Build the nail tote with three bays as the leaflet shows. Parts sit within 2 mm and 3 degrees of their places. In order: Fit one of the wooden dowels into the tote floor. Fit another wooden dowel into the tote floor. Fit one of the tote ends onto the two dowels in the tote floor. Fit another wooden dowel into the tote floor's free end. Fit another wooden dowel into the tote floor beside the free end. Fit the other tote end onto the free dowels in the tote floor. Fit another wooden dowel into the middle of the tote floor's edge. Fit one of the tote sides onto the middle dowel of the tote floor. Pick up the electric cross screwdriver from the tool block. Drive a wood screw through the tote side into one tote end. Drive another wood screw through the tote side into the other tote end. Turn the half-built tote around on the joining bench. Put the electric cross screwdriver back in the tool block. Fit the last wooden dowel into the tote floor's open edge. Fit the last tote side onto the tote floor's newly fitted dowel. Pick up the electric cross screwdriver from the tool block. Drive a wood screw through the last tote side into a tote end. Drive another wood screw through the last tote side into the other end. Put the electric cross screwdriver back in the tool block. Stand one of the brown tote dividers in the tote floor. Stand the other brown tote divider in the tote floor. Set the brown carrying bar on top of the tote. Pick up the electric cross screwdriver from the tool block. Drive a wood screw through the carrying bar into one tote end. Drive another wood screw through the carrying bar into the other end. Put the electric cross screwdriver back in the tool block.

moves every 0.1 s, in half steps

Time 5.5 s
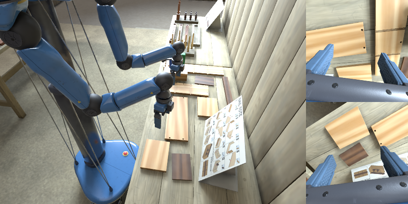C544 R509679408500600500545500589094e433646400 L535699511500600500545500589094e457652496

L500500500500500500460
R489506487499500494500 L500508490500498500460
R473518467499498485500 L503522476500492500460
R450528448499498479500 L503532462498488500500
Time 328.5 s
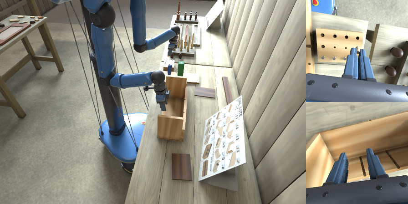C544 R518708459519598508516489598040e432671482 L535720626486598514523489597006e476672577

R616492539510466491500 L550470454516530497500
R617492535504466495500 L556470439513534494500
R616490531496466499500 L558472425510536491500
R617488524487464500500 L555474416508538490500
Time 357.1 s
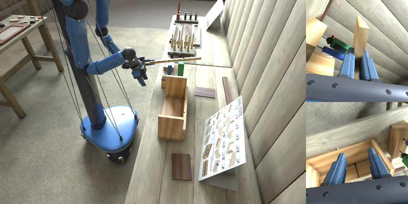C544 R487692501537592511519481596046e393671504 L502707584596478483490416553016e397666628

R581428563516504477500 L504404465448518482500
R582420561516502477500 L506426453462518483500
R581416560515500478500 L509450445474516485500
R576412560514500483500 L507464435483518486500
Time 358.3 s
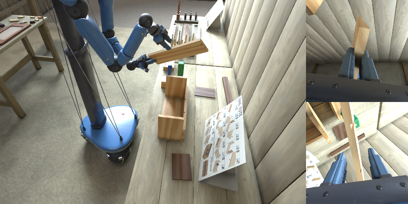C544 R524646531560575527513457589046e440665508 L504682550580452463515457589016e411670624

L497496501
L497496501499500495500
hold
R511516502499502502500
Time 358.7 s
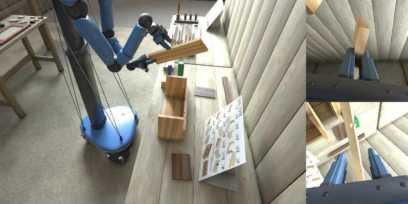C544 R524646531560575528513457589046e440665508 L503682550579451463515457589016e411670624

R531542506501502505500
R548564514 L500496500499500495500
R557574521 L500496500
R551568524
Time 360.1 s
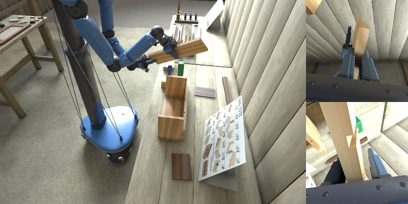C544 R539666536559576528515456589038e439665509 L503682550579451463514457589016e411670623

hold
R500500500500500500469
hold
hold
hold
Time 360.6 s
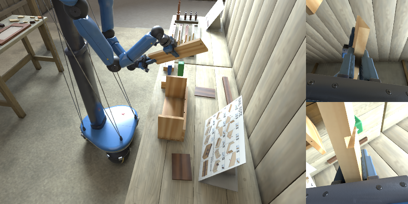C544 R539666536558576528515456589020e439665509 L503682550579451463515456589016e411670623

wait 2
L499496502498498499525
hold
L499498502
hold
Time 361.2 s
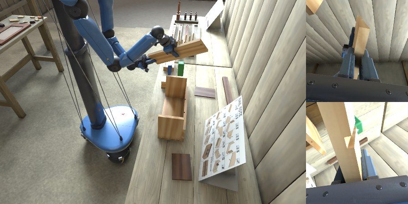C544 R539666536558577528515456589020e439665509 L503682550579452463515456589018e411670624

hold
hold
hold
hold
hold
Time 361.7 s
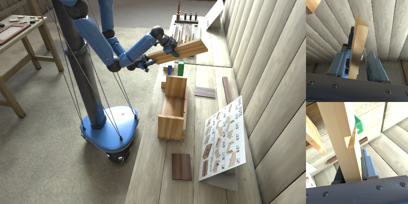C544 R539666536559576527515456589020e439665509 L503681550579451464514457589041e411670623

hold
R494490499 L475516511
R490486497 L452530523
R489486496500502500500 L455528530
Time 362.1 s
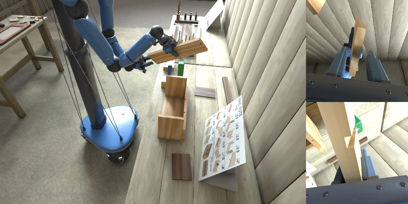C544 R538665535558576527515456589020e439665508 L497686553579451464514457589041e410669626

R489486496 L473520535501496503500
R482486494501506498500 L495520562499486509500
R475488491501512498500 L510518591496478514500
R465490489503516499500 L510514614492472518500
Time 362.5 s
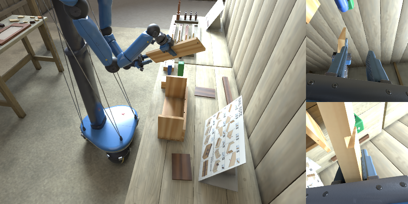C544 R534662534561576524521456587020e436666508 L497690569587457474507459591041e405667631

R452498486503520502500 L505504628486466520500
R437514485507528508500 L502484633476462518500
R423534481510536515500 L502464628466460515500
R413560478512542523500 L508446602457462510500
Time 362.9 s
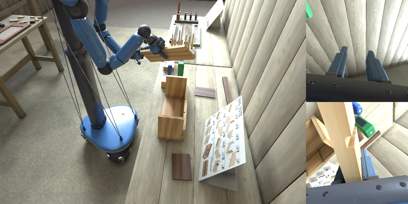C544 R519668530559579514545453576020e425670507 L497685597594467507485478596041e393662637

R411580474514544529500 L514434572449468505500
R412592472513544530500 L518434540443474502500
R412594472513542530500 L523442516442480501500
R412594472510542531500 L525452493443484502500
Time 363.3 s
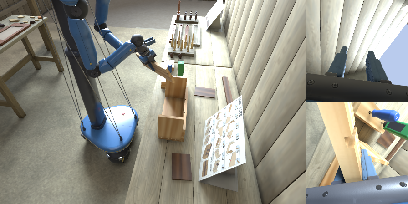C544 R500688524543590505576461551020e408672503 L502672604591479535468518593041e394661639

R412592472510540531500 L523460483443488502500
R411590474508540530500 L523468472442492504500
R409588473506540529500 L521474464441494506500
R406586471506540526500 L519480458443494507500
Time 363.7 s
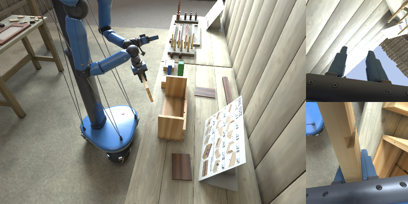C544 R480709518523597501595478522020e393671500 L507666597589500546462554575041e403666634

R405582473507540525500 L521486455445494508500
R401578475505540524500 L522488450445494508500
R402572478505538524500 L520488449445496508500
R416558482502532520500 L518490457453496505500
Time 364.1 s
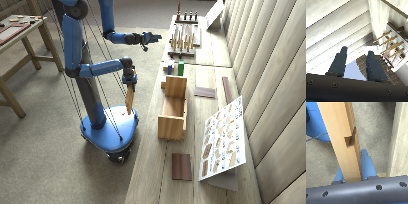C544 R459726513505600501600495491020e379668497 L511663587587524544455577546041e413670624

R436540486501524514500 L514492471466496503500
R465518493502514508500 L508494486482498503500
R488504500 L502498497495500501500
hold
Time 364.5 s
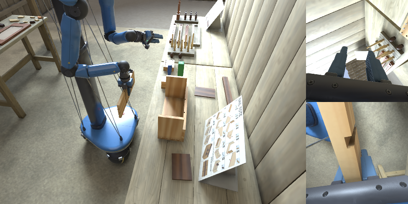C544 R452730512500600501598500482020e374666497 L513662584585531542453581535041e416671619

hold
B500499500
B503497500
B510495500
